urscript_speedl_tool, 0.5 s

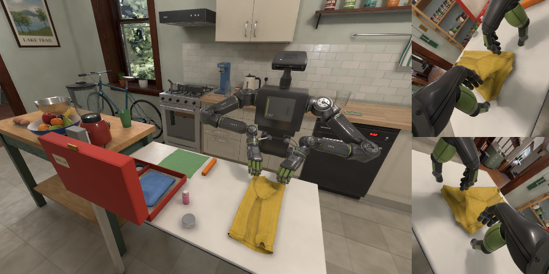R 275 621 818, -6 99 -15, 8 -14 -99, 46, tips 15 16 124, 22 77 125, 4 77 125, -12 78 122, -28 79 109. L 407 619 752, -8 99 -14, 84 14 52, 46, tips 15 -16 124, 21 -77 125, 4 -78 125, -12 -77 122, -28 -80 109. Base. Camera 1469, 0 45 89, 100 -1 0

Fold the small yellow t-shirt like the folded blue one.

speedl(in_tool([0.005, 0.002, 0.055, 0.03, 0.01, 0.00]), a=5) # right
rq_move(132) # right
set_thumb([0.000, 0.000, 0.000]) # right
set_index([0.000, 0.000, 0.000]) # right
set_middle([0.000, 0.000, 0.000]) # right
set_ring([0.000, 0.000, 0.000]) # right
set_little([0.000, 0.000, 0.000]) # right
speedl(in_tool([-0.005, 0.007, 0.056, -0.02, 0.01, 0.00]), a=5) # left
rq_move(132) # left
set_thumb([0.000, 0.000, 0.000]) # left
set_index([0.000, 0.000, 0.000]) # left
set_middle([0.000, 0.000, 0.000]) # left
set_ring([0.000, 0.000, 0.000]) # left
set_little([0.000, 0.000, 0.000]) # left
set_base([0.000, 0.000, 0.000])
